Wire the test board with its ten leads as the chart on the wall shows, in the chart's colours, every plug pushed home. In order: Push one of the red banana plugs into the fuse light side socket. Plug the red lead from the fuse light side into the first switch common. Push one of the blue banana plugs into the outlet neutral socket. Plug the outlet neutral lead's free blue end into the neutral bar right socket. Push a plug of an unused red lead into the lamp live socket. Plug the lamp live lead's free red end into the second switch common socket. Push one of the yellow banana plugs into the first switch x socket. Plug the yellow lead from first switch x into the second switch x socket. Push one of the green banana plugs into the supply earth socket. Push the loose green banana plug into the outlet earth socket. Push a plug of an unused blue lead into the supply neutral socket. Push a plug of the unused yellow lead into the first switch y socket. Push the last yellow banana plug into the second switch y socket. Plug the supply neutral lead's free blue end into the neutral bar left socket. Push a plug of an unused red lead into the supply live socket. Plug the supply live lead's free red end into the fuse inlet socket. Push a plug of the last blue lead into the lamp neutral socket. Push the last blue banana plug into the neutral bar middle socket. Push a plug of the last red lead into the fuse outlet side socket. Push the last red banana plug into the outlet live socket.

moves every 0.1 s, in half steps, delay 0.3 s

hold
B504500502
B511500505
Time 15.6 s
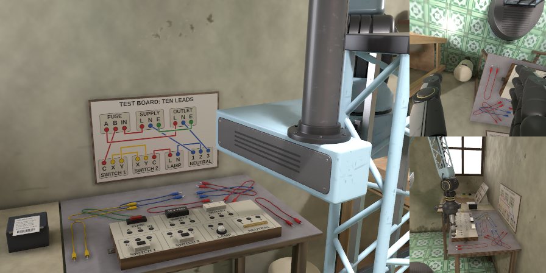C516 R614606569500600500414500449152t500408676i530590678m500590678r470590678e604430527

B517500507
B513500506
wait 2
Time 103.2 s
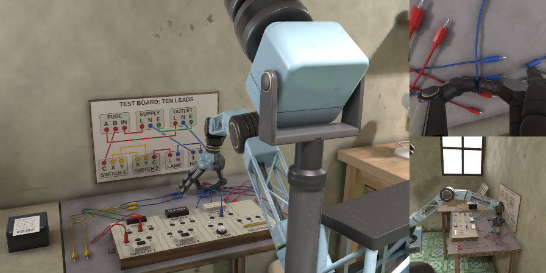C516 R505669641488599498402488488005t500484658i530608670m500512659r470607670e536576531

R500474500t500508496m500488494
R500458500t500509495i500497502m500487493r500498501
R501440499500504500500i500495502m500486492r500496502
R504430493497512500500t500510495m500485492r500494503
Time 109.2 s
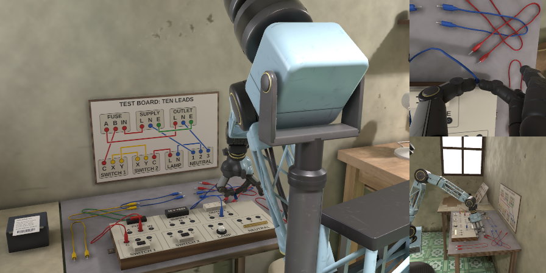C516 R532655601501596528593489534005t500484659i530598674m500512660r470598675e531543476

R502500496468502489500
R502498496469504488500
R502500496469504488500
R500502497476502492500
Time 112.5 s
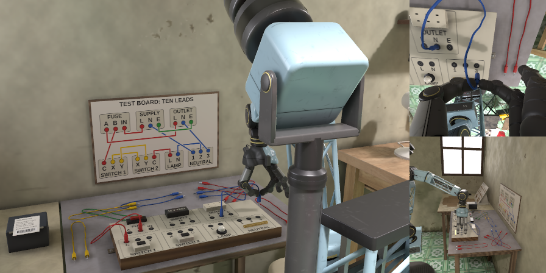C516 R550642565503600494594499535004t500484659i530595676m500512661r470595676e557534460

hold
hold
R500500500
R500500500
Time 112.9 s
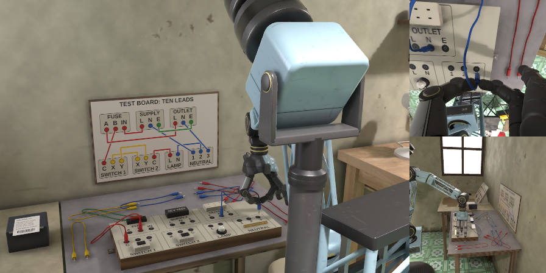C516 R550648565503600494594499535004t500484659i530595676m500512661r470595676e554535462

R500502500501500501500
R500504500
R499510499501500501500
R499512499503500503500
R499512499
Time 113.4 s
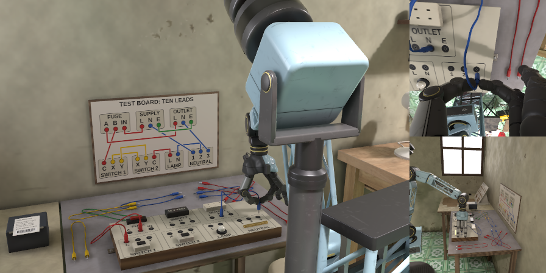C516 R550648565503600494594499535004t500484659i530595676m500512661r470595676e554535462

R500510500
R497510500
R499510499
R501508499
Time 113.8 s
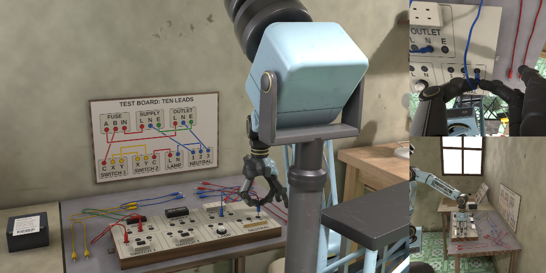C516 R550650565501600496594500535004t500484659i530595676m500512661r470595676e554535462

R500508500
R500506500
R500506500
hold
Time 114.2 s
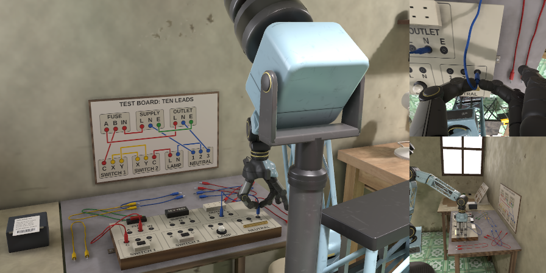C516 R549652565501600496594500535004t500484659i530595676m500512661r470595676e554535463

hold
R500506500
R500510500
R500514500
R500514500
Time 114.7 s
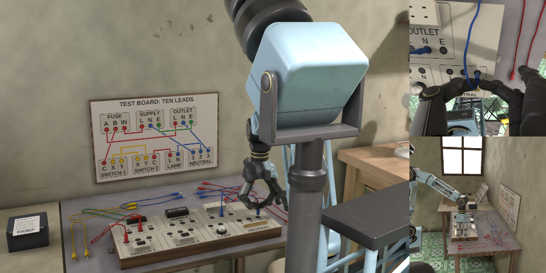C516 R549653565501600496594500535004t500484659i530595676m500512661r470595676e553535463

R501514499
R501518499
R501518499
R500520500
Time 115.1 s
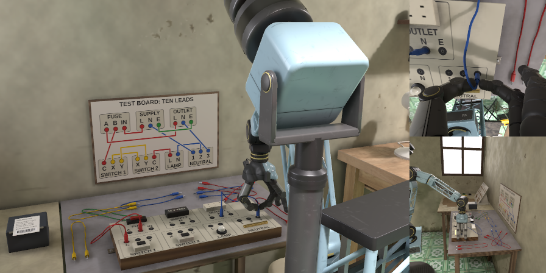C516 R549654565501600496594500535004t500484659i530595676m500512661r470595676e553535463

hold
hold
R500504500
R501500499
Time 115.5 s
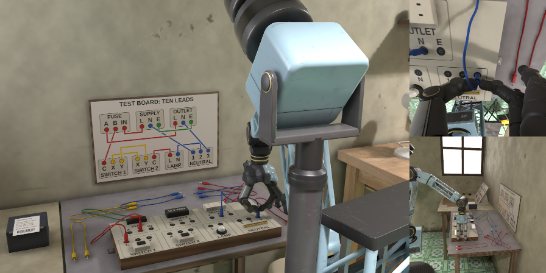C516 R549656565501600496594500535004t500485658i530595676m500512660r470595676e552536464

Rt500510493i500507497m500483489r500507497
R500500500t500500498i500517491m500497496r500517491
Rt500493500i500522487m500507499r500522487
Rt500492500m500509499
Rt500493500i500514489m500510501r500514489
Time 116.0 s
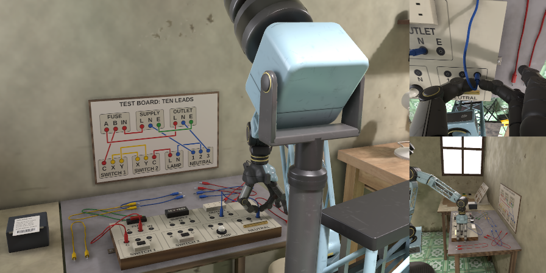C516 R549656565501600496594500535004t500484659i530597675m500512661r470597675e552536464

Rt500497500m500504501
hold
hold
hold
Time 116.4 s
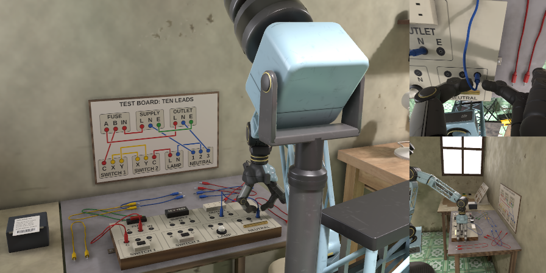C516 R549656565501600496594500535019t500478658i530619662m500520659r470619662e552536464

R503494497t500498500m500503500
R503488494t500494500m500506500
R503480492t500491500m500509500
R503478489t500489500m500511500
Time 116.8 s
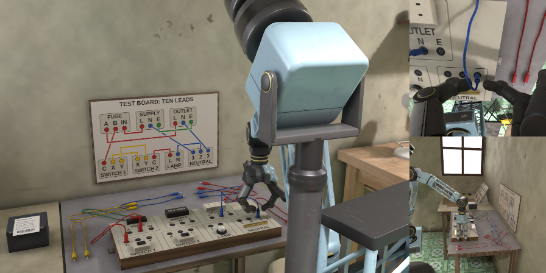C516 R549656565501600496594500535021t500477658i530624657m500521660r470624657e552536464

R505474487t500488504m500511504
R506470483t500489508m500511509
R506466483
R508464482t500498503m500498496
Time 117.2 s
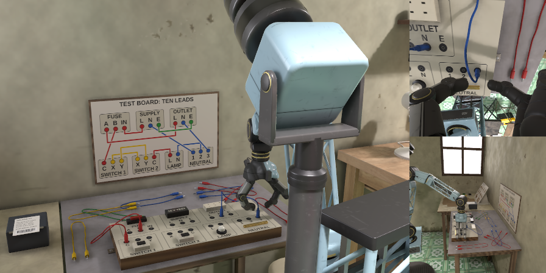C516 R550652563501600496594500535041t500468658i530624657m500531660r470624657e555535461

R513458488500498500500t500508494m500491492
R520452495500492500500t500512492m500489493
R542456515501478499500t500512494m500490498
R564468533504464496500t500506497m500490500
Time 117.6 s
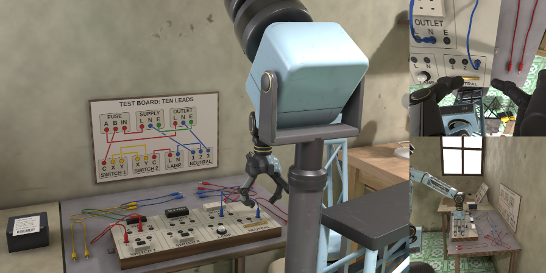C516 R552644559501600496594500535050t500461664i530624657m500535662r470624657e564533455

R585486546506452494500m500495500
R591504549509448495500t500501500m500495500
R581530545507456496500t500504501
R564550533506468497500t500502500m500498499
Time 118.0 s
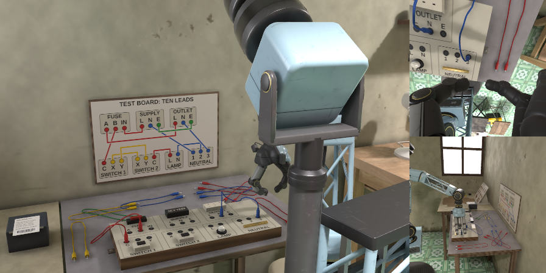C516 R564637564503600500584497555029t500472657i530624657m500523660r470624657e566533454

R536566518504482499500t500506498i500496503m500491496r500496503
R515574507t500502500i500501500m500499500r500500499
R504576502t500502499i500501500m500498499r500501499e465508530
R500574500t500501501i500502498m500504502r500503498
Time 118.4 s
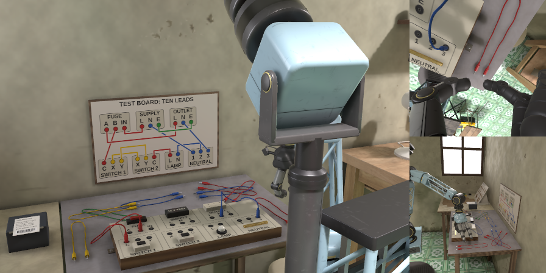C516 R576644571504600504568494573023t500474658i530624657m500521660r470624657e561534460

R500562500
R500548500i500501499
R499528499
R499510499
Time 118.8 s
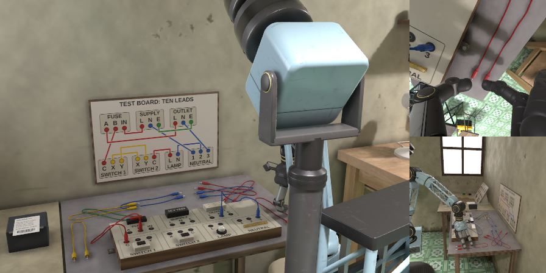C516 R577658572504600505567494574019t500476658i530623659m500519659r470625656e555536467

hold
hold
Ri500502498
R500508500
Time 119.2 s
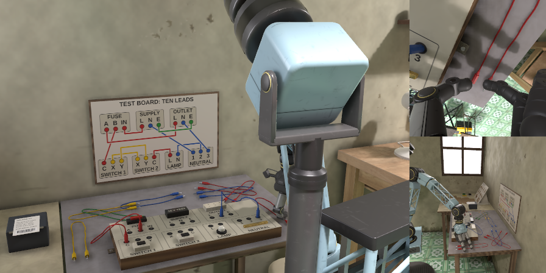C516 R577663571504600505568493573020t500477658i530623658m500520660r470625657e552537470

R500522500500502500500
R499534501
R500536500
R500530500501502499500
R500520500
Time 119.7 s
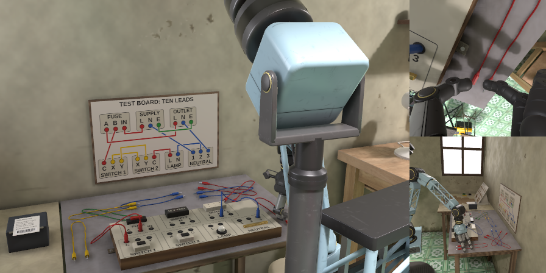C516 R577665572504600505568493573020t500477658i530623659m500520660r470625657e551537471

R499512499
hold
hold
hold
